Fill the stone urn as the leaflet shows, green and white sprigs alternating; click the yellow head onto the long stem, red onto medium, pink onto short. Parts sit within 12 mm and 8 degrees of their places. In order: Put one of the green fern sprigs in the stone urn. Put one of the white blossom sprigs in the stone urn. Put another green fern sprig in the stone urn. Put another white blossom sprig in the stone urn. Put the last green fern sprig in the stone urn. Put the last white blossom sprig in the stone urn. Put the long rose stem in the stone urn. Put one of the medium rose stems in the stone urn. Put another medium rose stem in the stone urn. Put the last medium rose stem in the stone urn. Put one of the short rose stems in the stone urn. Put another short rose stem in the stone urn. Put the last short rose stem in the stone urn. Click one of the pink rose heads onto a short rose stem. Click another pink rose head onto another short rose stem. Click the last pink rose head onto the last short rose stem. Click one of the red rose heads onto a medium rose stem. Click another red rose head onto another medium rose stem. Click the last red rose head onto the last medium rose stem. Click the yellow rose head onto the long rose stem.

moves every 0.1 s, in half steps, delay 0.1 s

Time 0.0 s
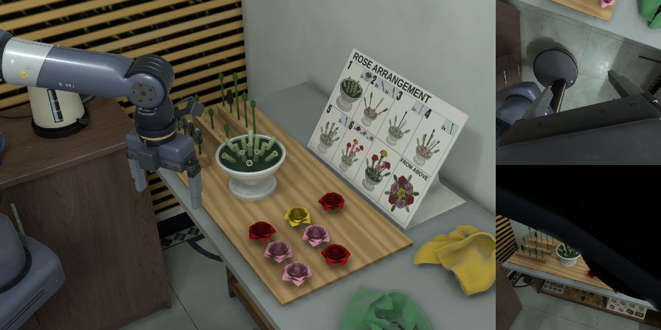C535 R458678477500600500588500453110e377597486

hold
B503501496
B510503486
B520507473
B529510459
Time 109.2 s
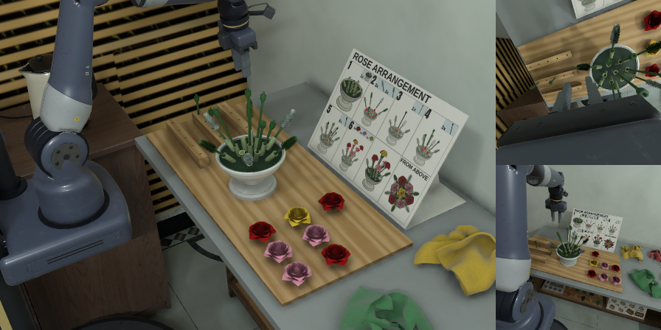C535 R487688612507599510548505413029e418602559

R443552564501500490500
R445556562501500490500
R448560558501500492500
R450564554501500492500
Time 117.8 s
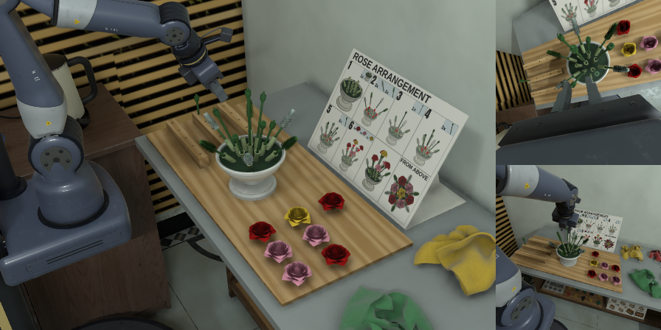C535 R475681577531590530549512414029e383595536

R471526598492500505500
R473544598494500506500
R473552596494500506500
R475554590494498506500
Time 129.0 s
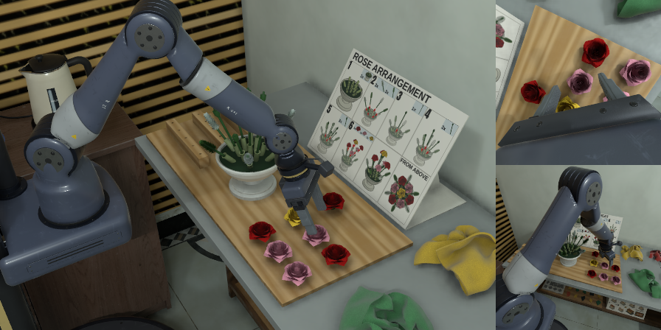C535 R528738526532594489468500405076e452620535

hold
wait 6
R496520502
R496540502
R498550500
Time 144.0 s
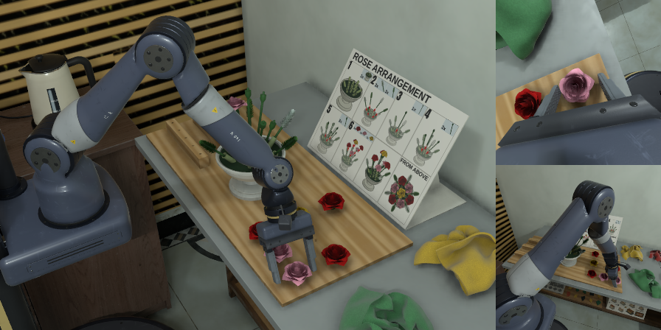C535 R514751496516591461408500461070e458627526

R496502500500500500460
R494502500500500500490
R494502500500500500490
R494502500500500500490
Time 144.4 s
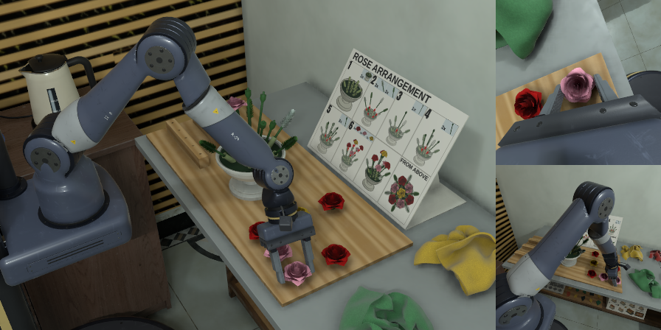C535 R515751496517591461408500460060e458628527

hold
hold
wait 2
R494472500
R494440502502498504500
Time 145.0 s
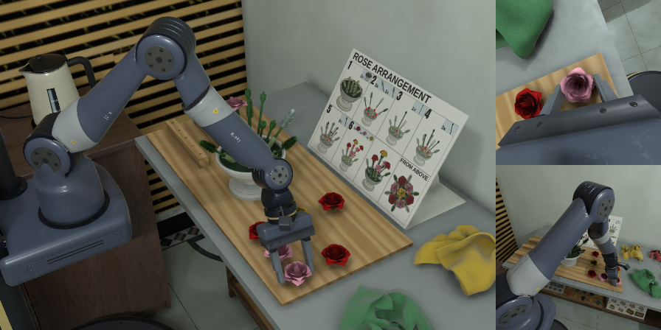C535 R515751496518590461408501460060e458627527

R495414512504490504500
R502404528504480506500
R505404546503474508500
R508410559505472508500
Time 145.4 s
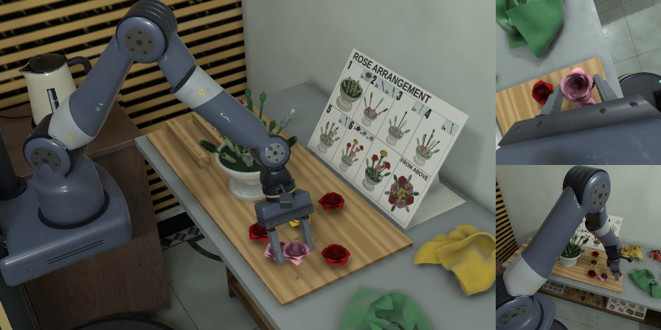C535 R514738498518591463411499455060e448617529

R507418569507470509500
R509426575507466511500
R508432581505466510500
R508438583507466509500
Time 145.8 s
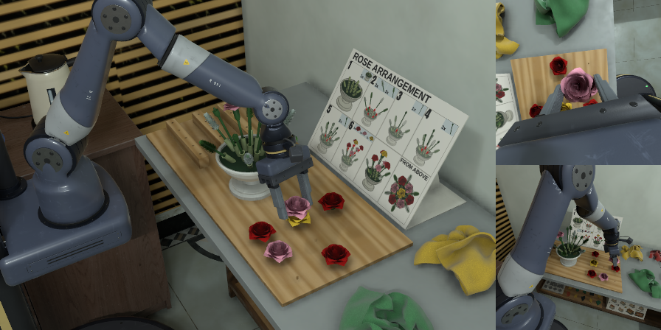C535 R517717514519594472426496433060e438609534

R506444583507466509500
R504448585507466511500
R504454587507466511500
R503456588507464509500
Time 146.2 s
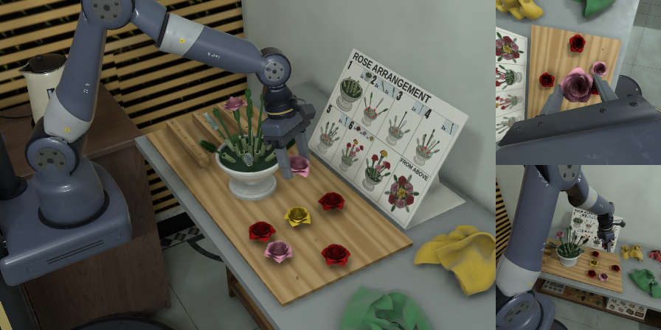C535 R518704532518597482446494416060e433606540

R499458592507466509500
R497460598507466511500
R493464600505466510500
R489472599505468508500
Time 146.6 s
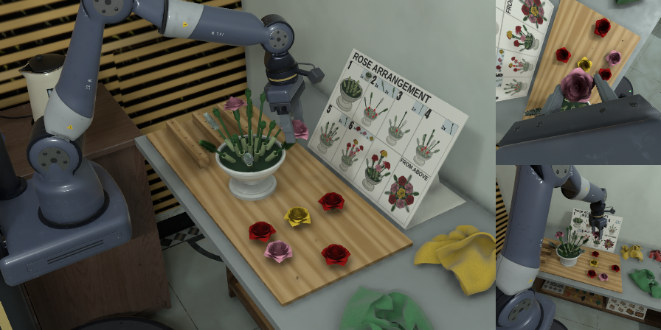C535 R518696551516598490467496406060e432606545

R481486597506472506500
R475500590506476506500
R475516562506482506500
R479528535504488504500
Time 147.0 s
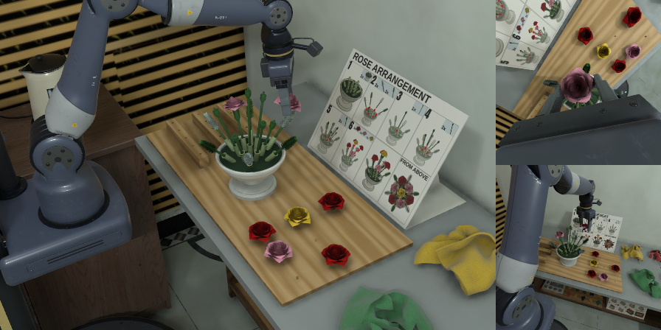C535 R515691573511599497490498400060e432607552

R483528513
R488524503502498500500
R492514499
R494510498500500500500
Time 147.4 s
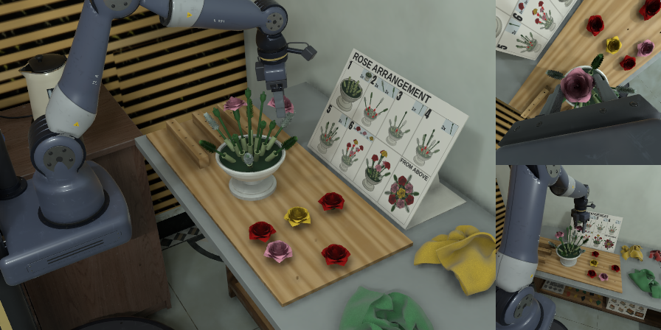C535 R511697580508600500498500400060e432607553

hold
hold
hold
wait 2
R496506502
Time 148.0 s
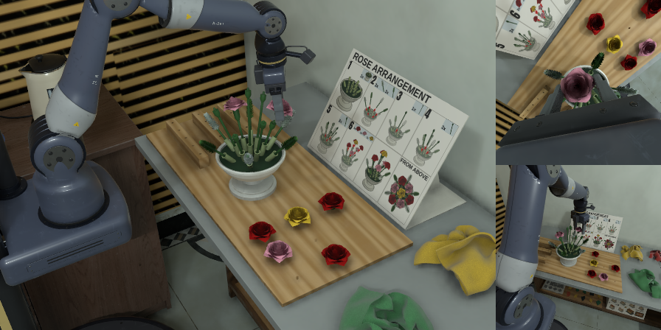C535 R510698580508600500498500400060e432607553

R492512503498500502500
R492512501
R494508500
hold
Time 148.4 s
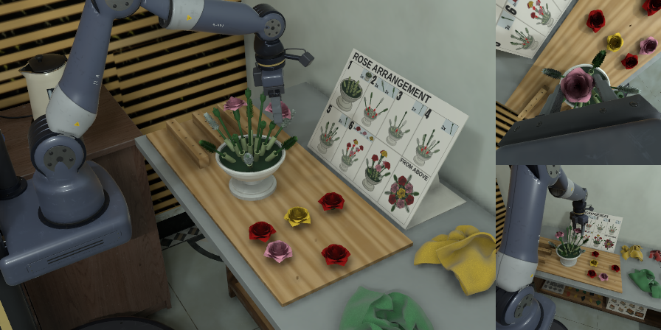C535 R509701580507600499498499400060e432607554

hold
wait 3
R498500498
R498504498
R496506498
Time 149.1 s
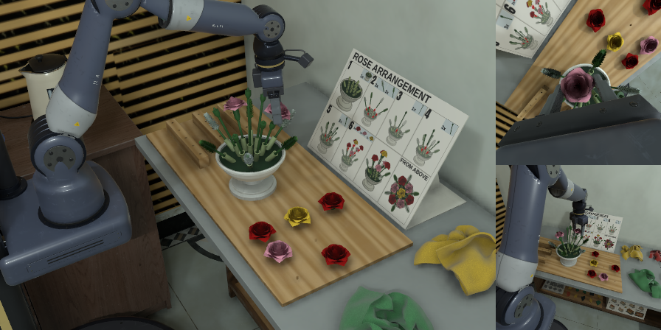C535 R509701580508600499498499400060e432607554

R494508500
R494508500
R494510500
R494510498
